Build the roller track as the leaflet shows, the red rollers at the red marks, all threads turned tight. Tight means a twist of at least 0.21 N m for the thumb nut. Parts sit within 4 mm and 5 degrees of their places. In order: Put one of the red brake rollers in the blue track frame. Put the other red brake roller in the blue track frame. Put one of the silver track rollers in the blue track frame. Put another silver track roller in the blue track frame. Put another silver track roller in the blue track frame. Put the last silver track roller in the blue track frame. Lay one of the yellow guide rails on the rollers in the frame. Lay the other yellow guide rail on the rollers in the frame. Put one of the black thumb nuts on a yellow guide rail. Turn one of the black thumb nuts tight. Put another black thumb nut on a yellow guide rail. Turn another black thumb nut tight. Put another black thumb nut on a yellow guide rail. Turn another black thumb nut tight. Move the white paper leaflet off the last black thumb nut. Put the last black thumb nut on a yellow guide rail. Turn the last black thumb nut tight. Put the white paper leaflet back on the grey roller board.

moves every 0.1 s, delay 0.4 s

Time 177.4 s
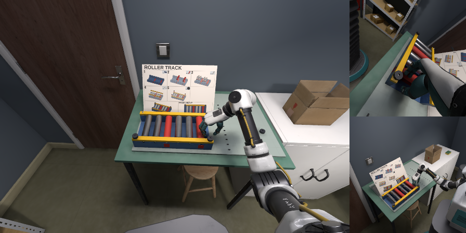C545 R544639362500600499400500505032t515523624i524570625m506570625r490540566l479539560e573616290

R517498491
R517499512t501501500
R513500528
R503499536t499499500
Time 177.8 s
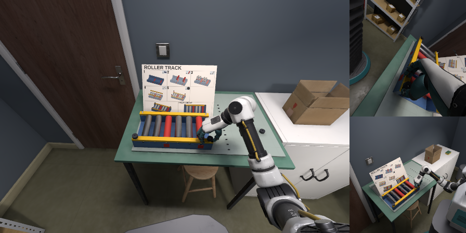C545 R541639350500600500400500505036t513520625i524570625m506571625r490540566l479539560e579619280

R496499537m498492499
R489500525i498494499m499493499
R482499509i499494499m500498500
R481498487i500499500
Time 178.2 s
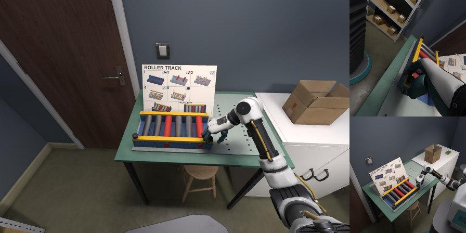C545 R547638353499600500400499505036t516523624i524571626m508578627r490540566l479539560e584616282

R484497470m500501500
R495498462m500501500
R504498463
R511498475t508508500
